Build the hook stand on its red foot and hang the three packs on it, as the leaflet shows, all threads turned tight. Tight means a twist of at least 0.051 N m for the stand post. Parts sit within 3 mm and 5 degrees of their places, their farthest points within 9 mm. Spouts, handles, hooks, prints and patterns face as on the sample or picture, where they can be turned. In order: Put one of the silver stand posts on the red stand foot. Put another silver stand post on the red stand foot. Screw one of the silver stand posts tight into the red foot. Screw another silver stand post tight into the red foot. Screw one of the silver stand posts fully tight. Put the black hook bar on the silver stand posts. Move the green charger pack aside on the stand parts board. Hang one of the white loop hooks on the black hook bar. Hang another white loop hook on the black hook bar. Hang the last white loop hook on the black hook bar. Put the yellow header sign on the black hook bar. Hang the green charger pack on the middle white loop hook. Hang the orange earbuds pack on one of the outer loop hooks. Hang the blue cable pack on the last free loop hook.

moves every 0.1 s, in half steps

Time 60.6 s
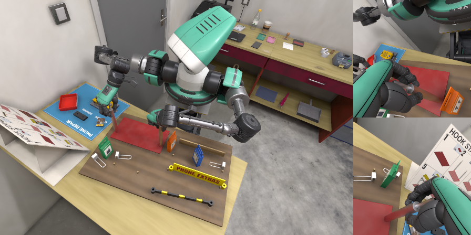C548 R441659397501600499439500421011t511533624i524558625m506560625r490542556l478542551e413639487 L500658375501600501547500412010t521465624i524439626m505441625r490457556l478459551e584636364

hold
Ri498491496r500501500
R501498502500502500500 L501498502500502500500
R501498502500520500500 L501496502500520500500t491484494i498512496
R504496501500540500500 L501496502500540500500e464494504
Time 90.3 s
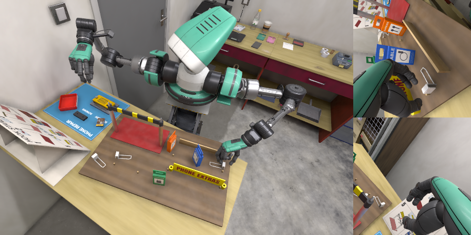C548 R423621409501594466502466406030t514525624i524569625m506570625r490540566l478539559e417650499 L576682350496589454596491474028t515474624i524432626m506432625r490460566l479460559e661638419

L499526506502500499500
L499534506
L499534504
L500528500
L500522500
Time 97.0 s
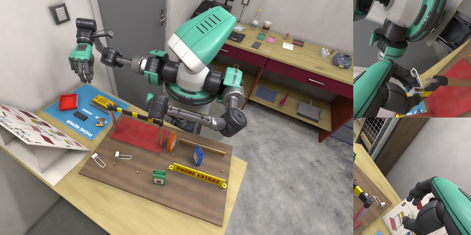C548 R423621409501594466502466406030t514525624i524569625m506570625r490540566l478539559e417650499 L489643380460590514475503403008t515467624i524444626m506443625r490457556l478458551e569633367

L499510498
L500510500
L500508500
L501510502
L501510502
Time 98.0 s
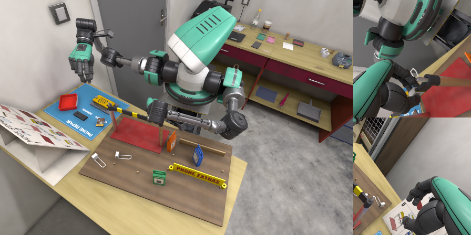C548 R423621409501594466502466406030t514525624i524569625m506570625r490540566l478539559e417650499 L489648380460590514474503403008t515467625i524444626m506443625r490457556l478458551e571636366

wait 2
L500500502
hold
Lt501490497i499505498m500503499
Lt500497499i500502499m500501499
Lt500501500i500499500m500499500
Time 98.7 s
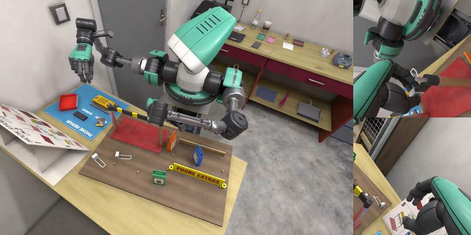C548 R423621409501594466502466406030t514525624i524569625m506570625r490540566l478539559e417650499 L489649380460590514474503403010t515468625i524444626m506442625r490457556l478458551e571636366

Lt500501500i500499500
Lt500501500i500498500m500498500
Lt500502500i500497500m500497500
Lt500505500i500493500m500494500r500501501l500501501
Lt500506500i500491500m500493500r500501502l500500503
Lt500503500r500502506l500501504
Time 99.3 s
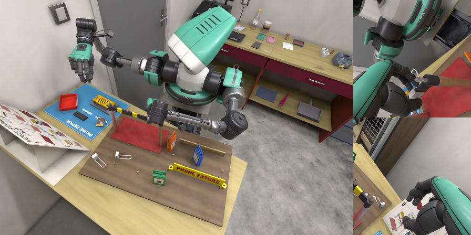C548 R423621409501594466502466406030t514525624i524569625m506570625r490540566l478539559e417650499 L489649380460590514474503403024t514474625i524435626m506435625r490458558l478458553e571636366

Lt501500500i500497500r500501504l501502506
Rt501501500i500499500m500499500 L500496500t501498500r500502504
Rt501504500m500498500 L502478500r500502503l500500502
Rt500501500m500499500 L502460500500498498500r500501503l500500502
Rt500505499i499498500m500497499 L508448500501486494500
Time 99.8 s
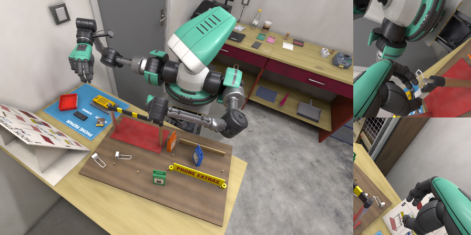C548 R423621409501594466502466406027t515527624i524568625m506568625r490540566l478539559e417650499 L489644380460591514476504403024t515473625i524434626m506434625r490461564l478460558e570634366

R503500497500502500500t500498500i500500501m501500500 L517446498504470493500l501501502
R518508478502512500500m500501500 L532448493504456491500r500499501
R533518457503526503500t500497501i500501500 L544456490507448487500r500499501e568476492
R542528436507542506500 L550464489509446488500r500499501
R545534426508554508500 L550468489511444488500
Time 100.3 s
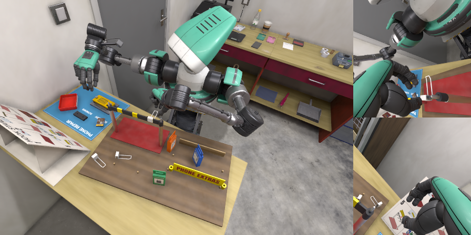C548 R428625400492595470482469406029t515525624i523569625m506569625r490540566l478539559e416646496 L499632378466594503518510402024t515473625i524434626m506434625r490460566l479461560e583628365

R543542424509560506500 L548472489513444491500
R541544424509562506500 L546474487514444491500e583490506
R540554421509562504500 L548476487514444493500
R542564418509562504500 L548476487514444493500
R544576420510562502500 L550478489515444496500
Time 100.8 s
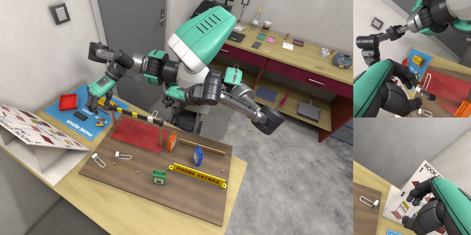C548 R438640380476596488436475427029t515525624i523569625m506569625r490540566l478539559e413627471 L511626375472596499564518425024t515473625i524434626m506434625r490460566l479461560e604626367

R543582424510562502500e539442349 L550480489515444497500
R539586431510562500500e554444363 L550482487515442497500e583494530
R533588438511562498500e567446376 L553486486516442500500e581494538
R529590447511562498500e577454387 L554486488516444502500
R525592455509560498500e583468395 L556488489516444504500
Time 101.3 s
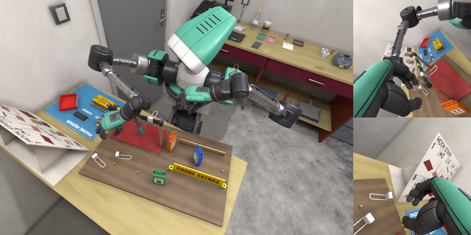C548 R447663365476596513407481470029t515525624i523569625m506569625r490540566l478539559e428613436 L525622372472596499592526470024t515473625i524434626m506434625r490460566l479461560e626625375

R522594462507554496500e579482410 L556492489513444505500
R518590469505546495500e572496425 L559494487513444505500
R511570482505532497500e550508446 L559494487513450507500
R504546491502520499500e522518470 L554496488511456507500
R501522496e505512489 L543498492507468506500
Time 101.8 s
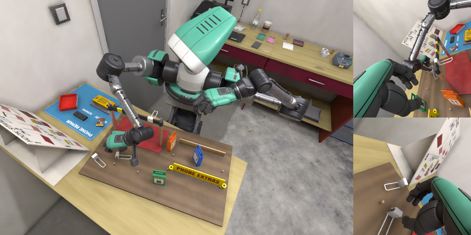C548 R450681360484596524401484500029t515525624i523569625m506569625r490540566l478539559e443613419 L539621369467594496593533515024t515473625i524434626m506434625r490460566l479461560e643629389

Re502500499 L530500495503480503500
L517500498502490500500
L506500499
hold
hold
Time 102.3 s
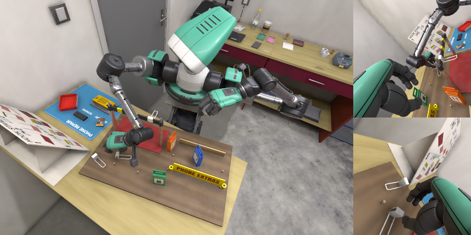C548 R450681360484596524401484500029t515525624i523569625m506569625r490540566l478539559e443613419 L542621368467594495592534522024t515473625i524434626m506434625r490460566l479461560e647630392

R497512503
R493526502
R493536502
R496536499500502498500
R500532500
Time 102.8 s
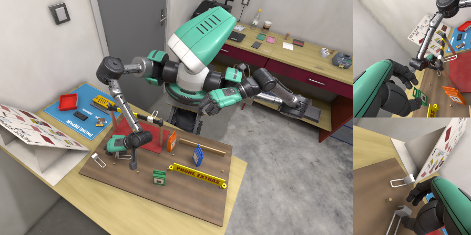C548 R449689360485596524401485501029t515525624i523569625m506569625r490540566l478539559e442616418 L542621368467594495592533522024t515473625i524434626m506434625r490460566l479461560e647630392

R500524500500500500500
hold
hold
hold
Rt500506500i500495500m500495500
hold
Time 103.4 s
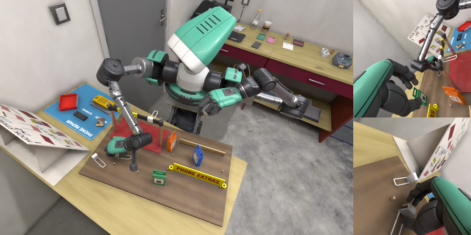C548 R449691360485596524401484500026t515526624i523568626m506568625r490540566l478539559e442618417 L542621368467594495592533521024t515473625i524434626m506434625r490460566l479461560e647630392

R500500500t500505500i500495500m500495500
Rt500504500i500495500m500495500
Rt500504500i500495500m500495500
Rt500504500i500494500m500495500
Rt500505500i500494500m500495500
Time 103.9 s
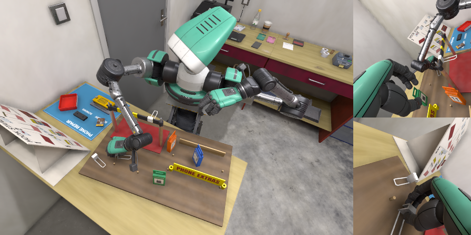C548 R449691360485596524401484500011t515533625i524559626m506559625r490540566l478539559e442618417 L542621368467594495592533521024t515473625i524434626m506434625r490460566l479461560e647630392

Rt500501500i500499500m500499500
Rt500506498i499498499m500498499
Rt501510497i499496498m500497498r500500497l501500497
Rt501512495i499494497m500495497
Rt501511496r500500497
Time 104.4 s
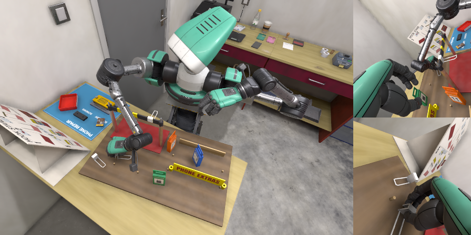C548 R449691360485596524401484500009t515535624i524558625m506558625r490540563l479539557e442618417 L542621368467594495592533522024t515473625i524434626m506434625r490460566l479461560e647630392

Rt501512496i499493498m500494498r500500497l501501498
Rl501501498
Rr500500497l500501498
hold
Rr500501497l500500498
R500486502500498500500
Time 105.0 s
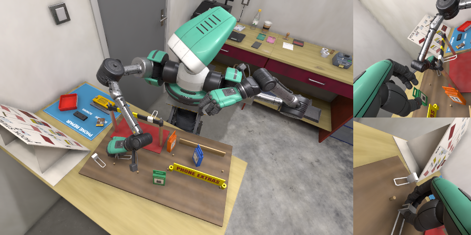C548 R449691360485596524401484500008t515535624i524558626m507558625r490541559l479540554e442618417 L542621368467594495592533522024t515473625i524434626m506434625r490460566l479461560e647630392

R501464502500496500500i499494498r500501498l500501498
R505434505500484498500
R510408511501470496500e485450544
R513392515501456496500r500501499l500501499e479442561
R516386520501446496500e472446573
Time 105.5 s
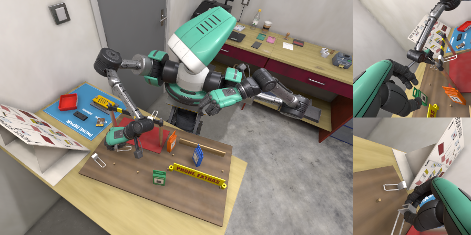C548 R451673361482596521403487480008t515535624i524558626m507558625r490542557l478541552e439609426 L542621368467594495592533521024t515473625i524434626m506434625r490460566l479461560e647630392

R515384522501442494500e469456579
R513384524503440495500e468466581
R507386532505440495500e465480584
R499388545505440495500e459494593
R497404563505442495500e453510600
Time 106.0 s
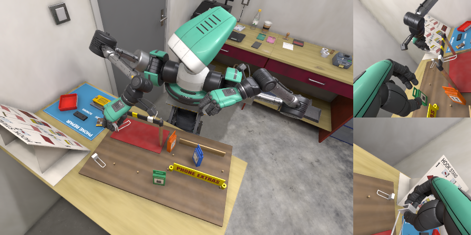C548 R453644369478597513426492433008t515535624i524558626m507558625r490542556l478542551e430601448 L542621368467594495592533522024t515473625i524434626m506434625r490460566l479461560e647630392

R499428582505440495500e446536596
R500460595505444497500e442564587
R497490596505450497500e444584577
R496514577505462497500
R496526544504476499500
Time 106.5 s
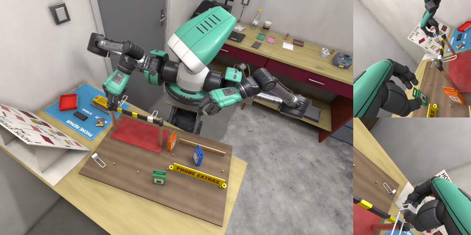C548 R452635390476597504464495407008t515535624i524558626m507558625r490542556l478542551e417617469 L542621368467594495592533521024t515473625i524434626m506434625r490460566l479461560e647630392

R500526518504488499500
R501514504
hold
hold
hold
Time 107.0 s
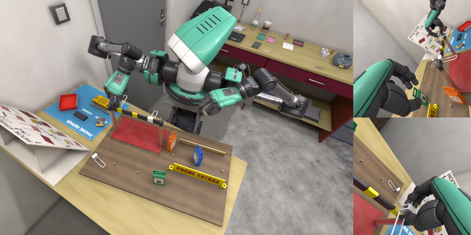C548 R452638393476597505469497405008t515535624i524558626m507558625r490542556l478542551e415620472 L542621368467594495592533522024t515473625i524434626m506434625r490460566l479461560e647630392

R500502502500500502500
R501506502499500504500
R503510503499502504500
R504510501
R502510500500500502500
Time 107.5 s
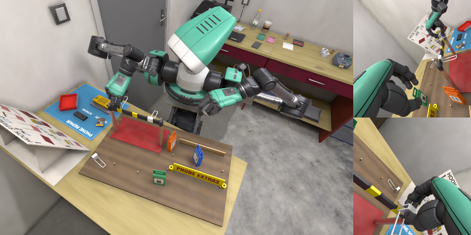C548 R453640393474597504468496405008t515535624i524558626m507558625r490542556l478542551e415620472 L542621368467594495592533521024t515473625i524434626m506434625r490460566l479461560e647630392

R500510500t502512497m499494497r499501499
R500512500
R500512498
R500510498
R498510500
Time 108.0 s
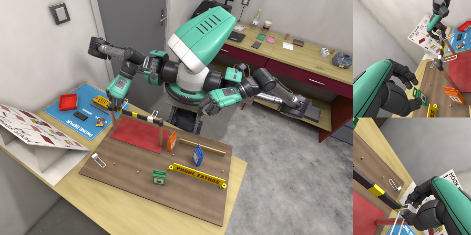C548 R453643393474596504469496405008t516534625i524558626m506558625r489543556l478542551e415621472 L542621368467594495592533521024t515473625i524434626m506434625r490460566l479461560e647630392

R498510500
R500510500
R502510500
R501510502
R501510502
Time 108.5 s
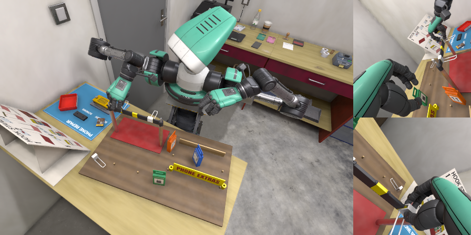C548 R453646393474596504469496405008t516535625i524558626m506558625r489543556l478542551e414623472 L542621368467594495592533521024t515473625i524434626m506434625r490460566l479461560e647630392

R501510504
R501512504
R500512502
R500508502
hold
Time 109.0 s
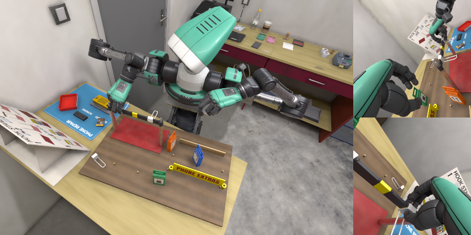C548 R453649393474596504469495405008t515535624i524558626m506558625r489543556l478542551e414624473 L542621368467594495592533521024t515473625i524434626m506434625r490460566l479461560e647630392

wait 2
Rt501506499i499497499m500497499
Rt501500500i500500501m500500501
Rt500499500i500501500m500501500
Rt500498500i500501500m500501500
Rt500498500i500502499m500502499
Rt500497499i500503499m500503499
Rt500494499i500507499m500507499r500499504l501498502
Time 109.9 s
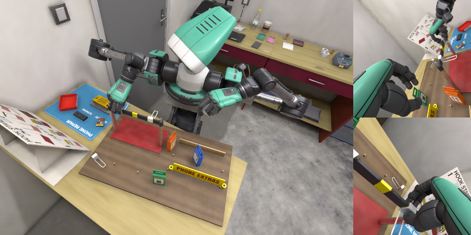C548 R453649393474596504469496405016t515532624i524562625m506562625r489543556l478542551e414624473 L542621368467594495592533521024t515473625i524434626m506434625r490460566l479461560e647630392

Rt500495500i500505500m500505500l500499503
Rr500498507l501498505
Rl500499504
R502488500t500498500i500502500m500502500r500501503
R502466500r500500502l500500502
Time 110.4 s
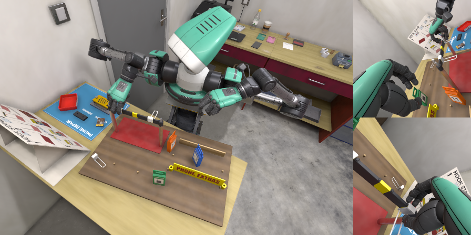C548 R453647393474596504469496405026t515527624i524567625m506568625r490541563l478540557e414624473 L542621368467594495592533521024t515473625i524434626m506434625r490460566l479461560e647630392

R495448495499510498500r500500502
R483438484495526495500r500499503l501500502e513462480
R469456468494542492500r500500501e513462472
R457492455490552489500r500499501e510476467
R454524452488558489500l500499501e507488465
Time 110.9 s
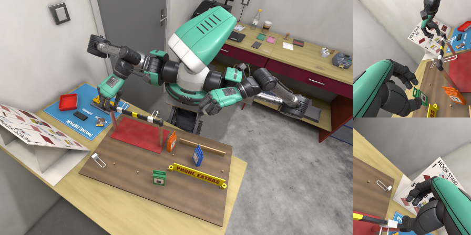C548 R446639386482598506440494420028t515526624i524568625m506568625r490540566l479540559e417617467 L542621368467594495592533521024t515473625i524434626m506434625r490460566l479461560e647630392

R458538459486560490500e507494463
R469540466485562494500e509488463
R476540470485560494500l501500500
R482538471484560496500
R487540470482560498500
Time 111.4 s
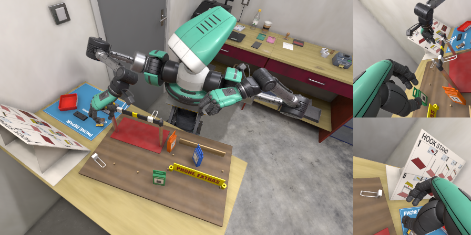C548 R439649377490599500407491464028t515526624i524568625m506568625r490540566l479539560e419614457 L542621368467594495592533522024t515473625i524434626m506434625r490460566l479461560e647630392

R491540467482560500500e525476448
R494542464483560502500e534468442
R496546458483560504500e542468436
R497554452483560504500e543486424
R487560450482560506500e540504421
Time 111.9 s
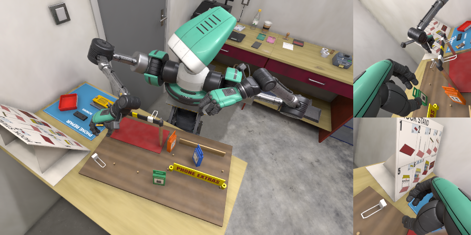C548 R438661366485599492403487519028t515526624i524568625m506568625r490540566l479539560e428609441 L542621368467594495592533522024t515473625i524434626m506434625r490460566l479461560e647630392

R472568452484560508500e532522426
R456574461486556509500e524536436
R445574470488550507500e517542447
R450564484490540506500
R469550492493524504500
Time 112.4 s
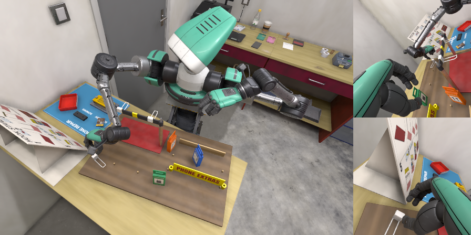C548 R426679358475596491421485560028t515526624i524568625m506568625r490540566l479539560e434617425 L542621368467594495592533522024t515473625i524434626m506434625r490460566l479461560e647630392

R486530499495512503500
R498512501
hold
hold
hold
hold
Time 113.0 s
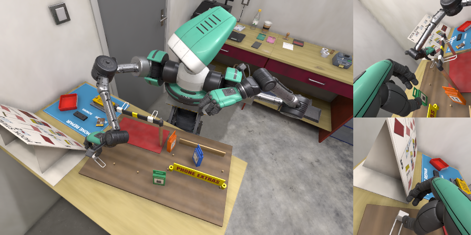C548 R425682358474596490423485562028t515526624i524568625m506568625r490540566l479539560e434619424 L542621368467594495592533521024t515473625i524434626m506434625r490460566l479461560e647630392

R497498497502500500500
R493498496
R495500497
hold
hold
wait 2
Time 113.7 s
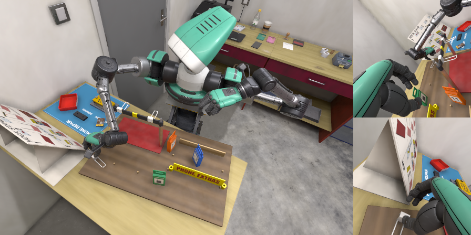C548 R424682357473596491423485562028t515526624i524568625m506568625r490540566l479539560e434620423 L542621368467594495592533521024t515473625i524434626m506434625r490460566l479461560e647630392

R502518500
R502538500500502500500
R500546500
R500538500
R500522500
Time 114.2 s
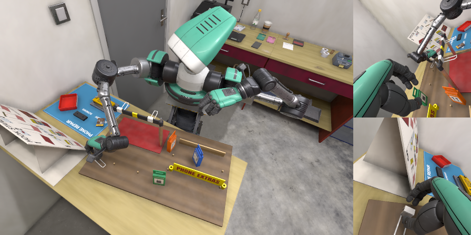C548 R424690357473596491424484563028t515526624i524568625m506568625r490540566l479539560e434624422 L542621368467594495592533522024t515473625i524434626m506434625r490460566l479461560e647630392

hold
hold
Rt500503500i500497500m500498500
Rt500505500i500495500m500495500
Ri500495500
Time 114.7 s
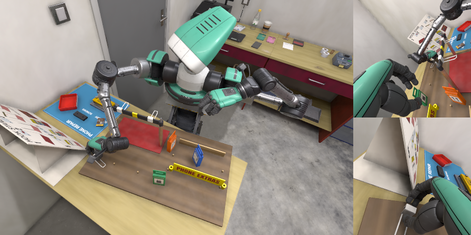C548 R425691357473596491424484563021t515529624i524565626m506565625r490540566l479539560e434624422 L542621368467594495592533521024t515473625i524434626m506434625r490460566l479461560e647630392

Rt500504500i500494500m500495500
Rt500504500i500494500m500495500
Rt500504500i500494500m500495500
Rt500504500i500494500m500495500
Rt499500500i500499500m500495500
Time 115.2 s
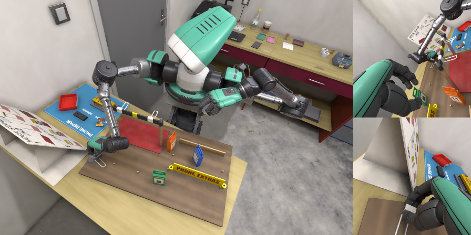C548 R424691357473596491424484563010t515533625i525558626m506559626r490540566l479539560e434624422 L542621368467594495592533521024t515473625i524434626m506434625r490460566l479461560e647630392

Rt500502499i499498499m500499499
Rt501507497i499496498m500498498r500501499l500500499
Rt501512496i499494498m500497498r500500497l500500497
Rt501512496i499494498m500496498l501500497
Rt501511497r500500497l501501497
Rr500500497l501501497
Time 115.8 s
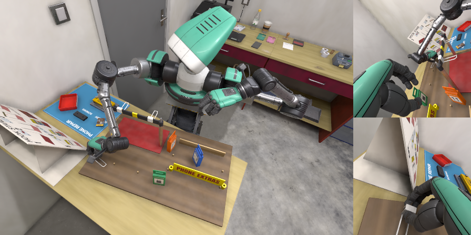C548 R424691357473596491424485563009t515534624i524557625m506558625r490540563l479539556e434624422 L542621368467594495592533522024t515473625i524434626m506434625r490460566l479461560e647630392

Rr500500497
Rr500500497l500500498
hold
R501496502500498500500r500501497l500500498
R503476503500494500500e498484508
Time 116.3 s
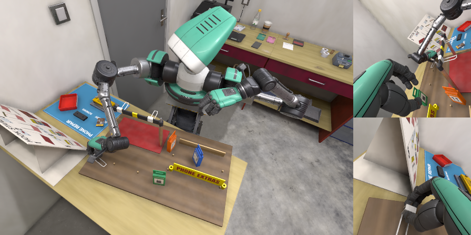C548 R425691357473596491424484563009t515534624i524557625m506558625r490540559l479540553e434624422 L542621368467594495592533521024t515473625i524434626m506434625r490460566l479461560e647630392

R507454506500488500500e495470519
R521436515500474500500r500501499l500501499e487458536
R535434527500458498500e474458557
R544432529499448496500e469458571
R546438532499444496500r500501499l500501499e470466573
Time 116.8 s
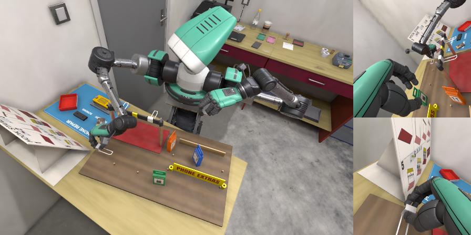C548 R432675362480596482407486534009t515534624i524557625m506558625r490541557l478541551e429614433 L542621368467594495592533521024t515473625i524434626m506434625r490460566l479461560e647630392

R546442532499442496500e472476572
R547438528501442496500
R546430523501442496500
R546426521501442496500
R549416520501442496500
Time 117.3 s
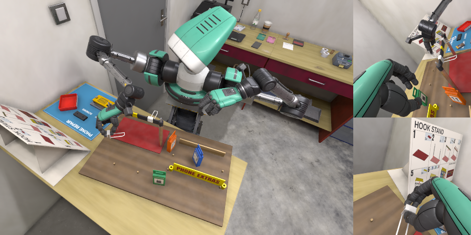C548 R445657368494597475402490483009t515534624i524557625m506558625r490542556l478542551e422611451 L542621368467594495592533521024t515473625i524434626m506434625r490460566l479461560e647630392

R553408519501442496500
R553408519501442496500
R552414523503442497500
R547434528503442497500e482526533
R543456533503440495500e478540530
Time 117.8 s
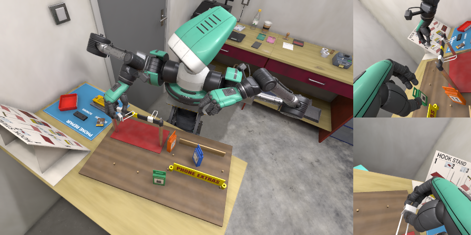C548 R459637375509597478424493436009t515534624i524557625m506558625r490542556l478542551e419612463 L542621368467594495592534521024t515473625i524434626m506434625r490460566l479461560e647630392

R537484542503440495500
R534498547503442497500
R535502550502448499500
R536500546502454499500
R526508529502466499500
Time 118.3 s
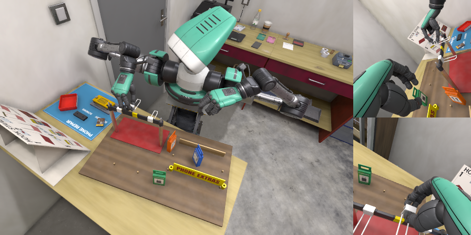C548 R469636387520597487461495408009t515534624i524557625m506558625r490542556l478542551e414623473 L542621368467594495592533521024t515473625i524434626m506434625r490460566l479461560e647630392

R513518513502478499500
R505516505502488499500
hold
Rt502511497m499495498r499501499
hold
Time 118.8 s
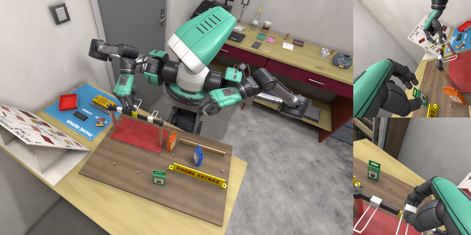C548 R470638388521597489468497405009t515534624i524557625m506558625r490543556l478542551e414626475 L542621368467594495592533521024t515473625i524434626m506434625r490460566l479461560e647630392

hold
R500502498500504500500
R500504498500506498500
R500504498
R500502500502504499500
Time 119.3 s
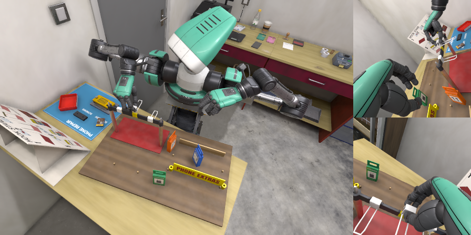C548 R470639387522597489465497406009t515534624i524557625m506558625r490543556l478542551e414625474 L542621368467594495592533521024t515473625i524434626m506434625r490460566l479461560e647630392

R500502500502506499500
R500504500500506500500
R502506499500504500500
R502508499
R500508500500502500500
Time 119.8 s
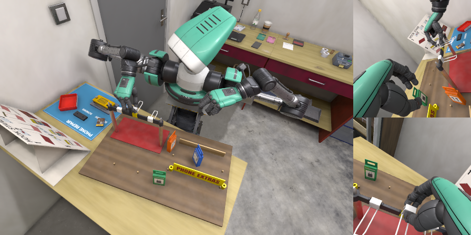C548 R470641387522597489462498408009t515534624i524557625m506558625r490543556l478542551e414625473 L542621368467594495592533521024t515473625i524434626m506434625r490460566l479461560e647630392

R500510500
R500510500
R499510498
R499510498
R500510500
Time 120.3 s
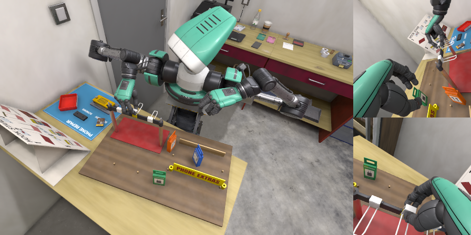C548 R470643387522597489461498408009t515534624i524557625m506558625r490543556l478542551e414626474 L542621368467594495592533521024t515473625i524434626m506434625r490460566l479461560e647630392

R500510500
R500512500
R501512502
R501510502
R501510502
